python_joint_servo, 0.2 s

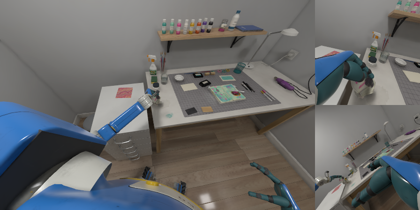R joints -45 58 -1 105 -5 47 124, 302 -335 938, 23 96 -16, 97 -22 9, 96, tips 15 -12 123, 21 106 124, 4 106 125. L joints 14 28 -21 96 -9 -51 112, 669 227 904, 65 -44 -62, -56 -83 0, 0, tips 10 -57 118, 20 -38 121, 4 -69 124. Torso joints 684. Base. Head 20 50. Camera 124 25 1470, 60 22 -77, 34 -94 0
right.servo_j([-0.787, 1.010, -0.013, 1.834, -0.087, 0.827, 2.169])
right.gripper.move(0.096)
right.move_thumb(0.015, -0.012, 0.123)
right.move_index(0.021, 0.106, 0.124)
right.move_middle(0.004, 0.106, 0.125)
left.servo_j([0.250, 0.486, -0.370, 1.680, -0.161, -0.895, 1.961])
left.gripper.move(0.000)
left.move_thumb(0.010, -0.057, 0.118)
left.move_index(0.020, -0.038, 0.121)
left.move_middle(0.004, -0.069, 0.124)
torso.move(0.684)
base.move(0.000, 0.000, 0.000)
head.move(0.348, 0.874)

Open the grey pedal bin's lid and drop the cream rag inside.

right.servo_j([-0.785, 1.011, -0.014, 1.831, -0.087, 0.828, 2.170])
left.servo_j([0.219, 0.536, -0.340, 1.739, -0.105, -0.906, 1.935])
left.move_thumb(0.018, -0.072, 0.110)
left.move_index(0.018, -0.027, 0.114)
left.move_middle(0.004, -0.063, 0.122)
